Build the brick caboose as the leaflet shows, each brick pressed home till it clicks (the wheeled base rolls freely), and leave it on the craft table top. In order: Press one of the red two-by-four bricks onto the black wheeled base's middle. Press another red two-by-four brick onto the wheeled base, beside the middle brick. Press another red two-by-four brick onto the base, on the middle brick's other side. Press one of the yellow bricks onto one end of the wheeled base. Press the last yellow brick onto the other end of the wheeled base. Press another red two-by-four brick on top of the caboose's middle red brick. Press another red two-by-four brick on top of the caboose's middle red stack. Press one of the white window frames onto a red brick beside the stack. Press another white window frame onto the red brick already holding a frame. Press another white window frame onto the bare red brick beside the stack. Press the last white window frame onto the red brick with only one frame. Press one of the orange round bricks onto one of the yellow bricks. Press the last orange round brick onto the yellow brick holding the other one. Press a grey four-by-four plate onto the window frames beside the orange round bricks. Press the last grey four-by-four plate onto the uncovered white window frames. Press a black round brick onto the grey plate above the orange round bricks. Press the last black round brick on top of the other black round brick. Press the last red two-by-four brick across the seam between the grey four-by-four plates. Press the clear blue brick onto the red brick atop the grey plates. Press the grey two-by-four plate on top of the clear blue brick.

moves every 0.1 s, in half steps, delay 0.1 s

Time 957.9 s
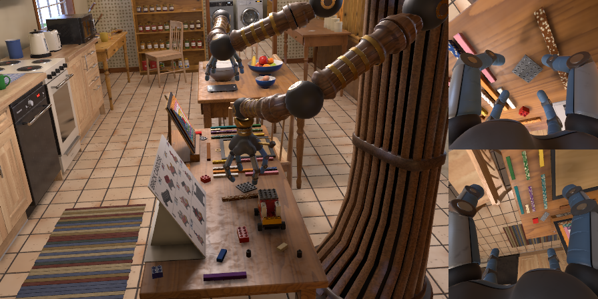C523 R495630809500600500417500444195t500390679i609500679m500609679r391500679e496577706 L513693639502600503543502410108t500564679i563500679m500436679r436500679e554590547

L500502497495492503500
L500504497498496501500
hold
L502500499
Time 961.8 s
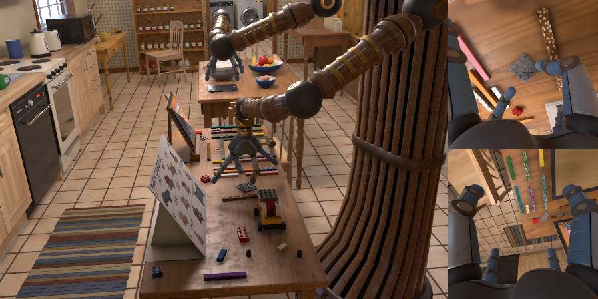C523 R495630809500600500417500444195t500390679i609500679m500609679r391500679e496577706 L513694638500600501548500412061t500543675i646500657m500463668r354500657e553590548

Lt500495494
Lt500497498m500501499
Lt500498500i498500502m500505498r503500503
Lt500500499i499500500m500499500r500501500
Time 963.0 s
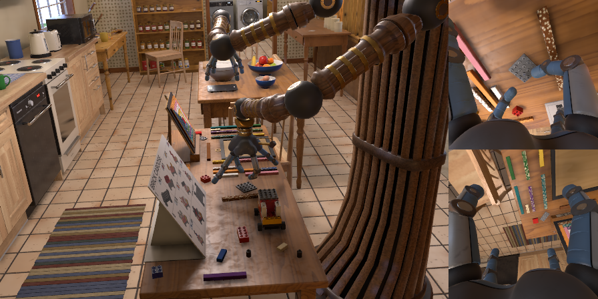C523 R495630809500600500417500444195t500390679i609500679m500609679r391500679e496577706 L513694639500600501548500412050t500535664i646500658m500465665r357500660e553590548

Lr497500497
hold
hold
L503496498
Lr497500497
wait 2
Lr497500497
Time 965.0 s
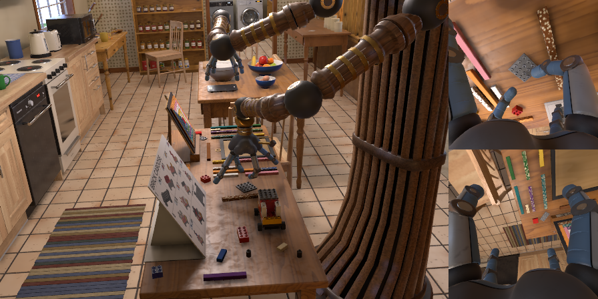C523 R495630809500600500417500444195t500390679i609500679m500609679r391500679e496577706 L513694639500600500548500413050t500535664i646500658m500465665r363500665e553590548

hold
hold
L503500498
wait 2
L503500500
hold
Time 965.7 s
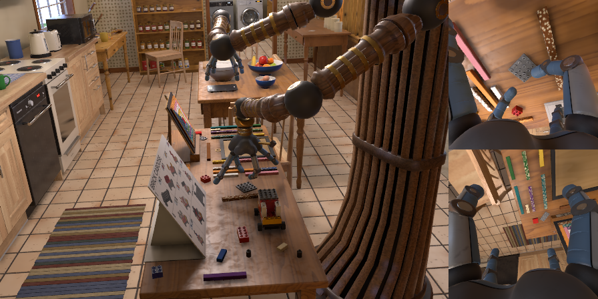C523 R495630809500600500417500444195t500390679i609500679m500609679r391500679e496577706 L513694639500600500548500413050t500535664i646500658m500465665r363500665e553590548

hold
hold
hold
L502500499
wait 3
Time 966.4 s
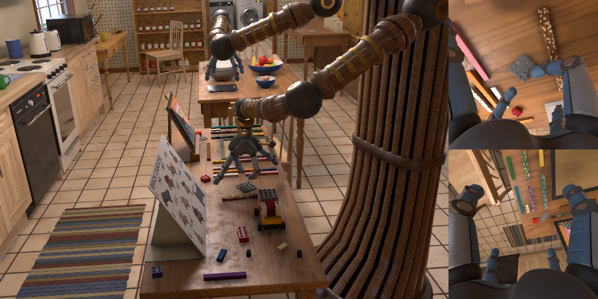C523 R495630809500600500417500444195t500390679i609500679m500609679r391500679e496577706 L513694639500600500548500413050t500535664i646500658m500465665r363500665e553590548

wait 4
L503508498
L502516496
L502526496
L501532494498498501500
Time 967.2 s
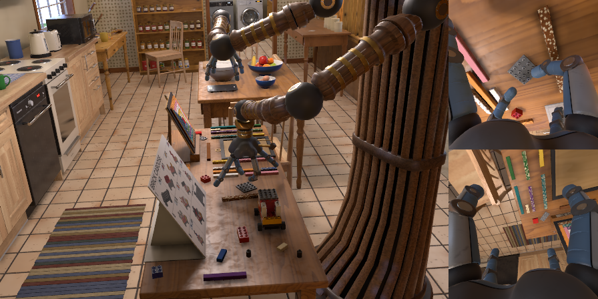C523 R495630809500600500417500444195t500390679i609500679m500609679r391500679e496577706 L513698638500600500549500413050t500535664i646500658m500465665r363500665e554592549

L502532496
L503526498e500508514
L503516500
L502508499
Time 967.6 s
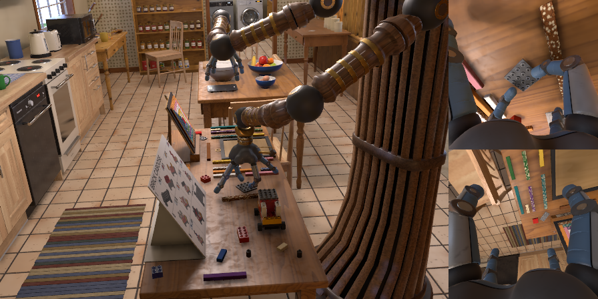C523 R495630809500600500417500444195t500390679i609500679m500609679r391500679e496577706 L513704638500600499549499413050t500535664i646500658m500465665r363500665e555594551

hold
hold
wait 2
L502500499
L501502502502500499500
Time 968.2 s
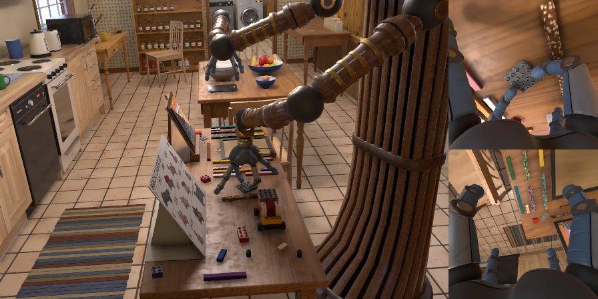C523 R495630809500600500417500444195t500390679i609500679m500609679r391500679e496577706 L513705638500600499549499413050t500535664i646500658m500465665r363500665e555595551

L501506502
L502506499
L502506499501498502500
L502506499
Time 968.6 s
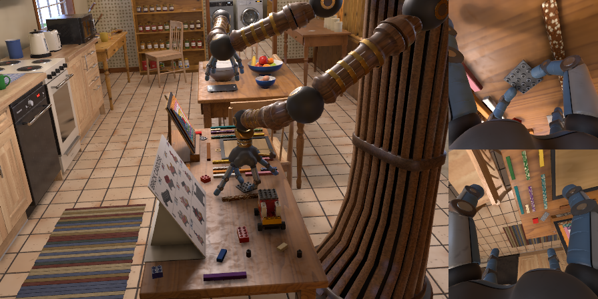C523 R495630809500600500417500444195t500390679i609500679m500609679r391500679e496577706 L512706638500600500549500413050t500535664i646500658m500465665r363500665e556596552

hold
L503504500t500500501
Lm500502499r491500492
Lm500504499
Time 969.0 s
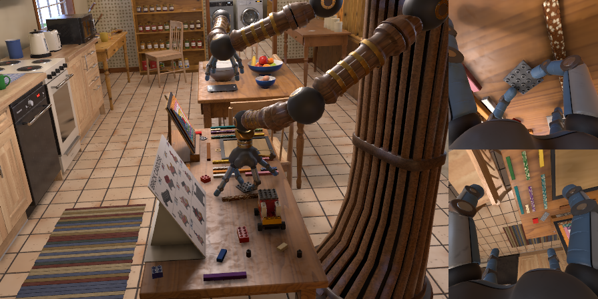C523 R495630809500600500417500444195t500390679i609500679m500609679r391500679e496577706 L512707638500600500550500413050t500535664i646500658m500466664r363500665e556596552

hold
Lt500499500m500499500
Lt500497499i498500502m500503498r496500497
Lt500494498i493500506m500506497r501500501
Lr506500504
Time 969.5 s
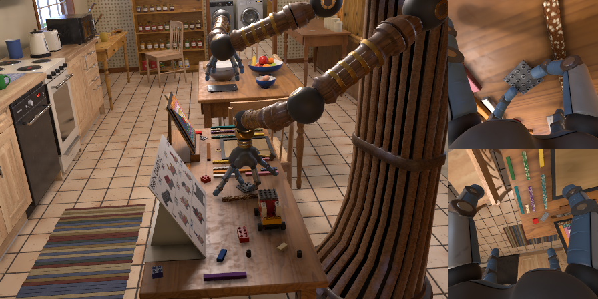C523 R495630809500600500417500444195t500390679i609500679m500609679r391500679e496577706 L512707638500600500550500413049t500535664i645500658m500466664r358500661e556596552

L503498500t500494498i492500506m500507497r509500507
L503494500i492500506m500507496r508500506
L502484499i492500506r508500505
L503474498i492500505r508500505
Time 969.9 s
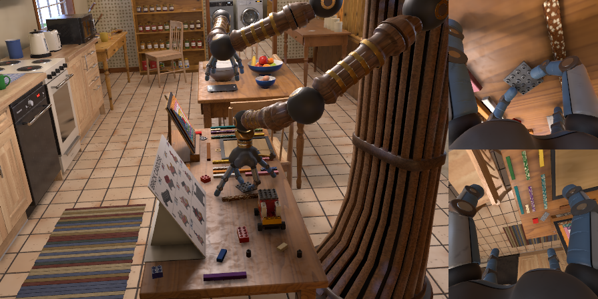C523 R495630809500600500417500444195t500390679i609500679m500609679r391500679e496577706 L512706638500600500550500413047t500534664i635500666m500467664r366500667e556595551

L503468498i492500505r508500505
L503464500i492500505r508500505e489480495
L502462499i492500505r507500504
L503464500i492500504
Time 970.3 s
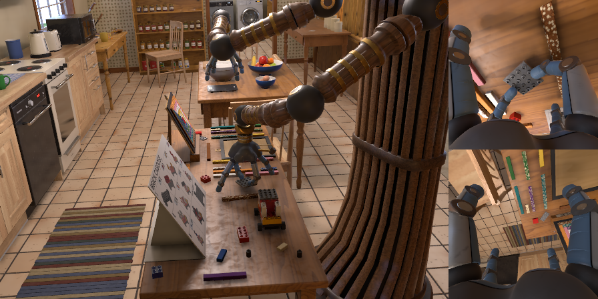C523 R495630809500600500417500444195t500390679i609500679m500609679r391500679e496577706 L512700638500600500550501413048t500534664i627500671m500467664r375500673e555593549

L502474499
L502482499i496500502r502500501
Li496500502r502500501
hold
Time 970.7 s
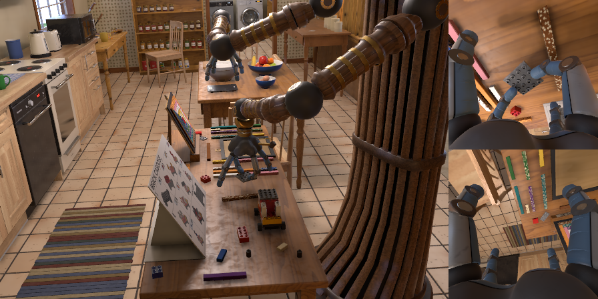C523 R495630809500600500417500444195t500390679i609500679m500609679r391500679e496577706 L512694638500600500550500413048t500534664i619500676m500467664r380500675e554590547

hold
L503484498500496500500
L504468495500488500500
L506454484500482500500
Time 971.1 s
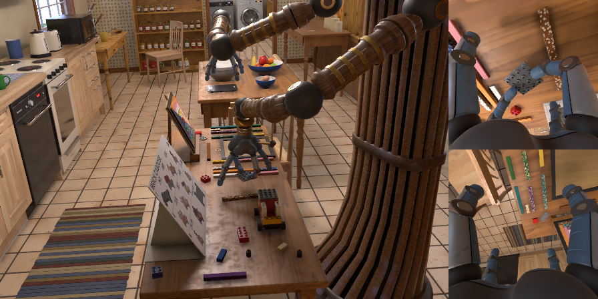C523 R495630809500600500417500444195t500390679i609500679m500609679r391500679e496577706 L513693638500600500551500414048t500534664i616500677m500467664r381500676e554590547

L509448471500476500500e501484467
L514450451500470500500e510484449
L519456430499466498500e524492434
L523470418499464498500e535500429
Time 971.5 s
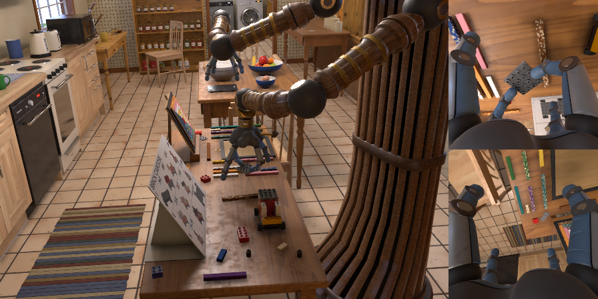C523 R495630809500600500417500444195t500390679i609500679m500609679r391500679e496577706 L514682632499600501566501425048t500534664i616500677m500467664r381500676e555587538

L524482412499464498500e543504428
L524490412500466497500e547506431
L524490412499466498500e550506433
L524490412499464498500e553506436
